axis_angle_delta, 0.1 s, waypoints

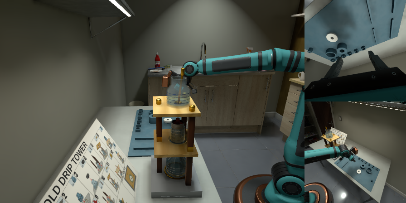R 703 -107 201, 50 -2 -86, 5 100 1, 78. Camera 586 912 562, 20 -92 -33, -98 -21 -2

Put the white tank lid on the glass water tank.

position: 0.8 -3.6 -3.1; rotation: -0.28 -0.96 0.00 2.1
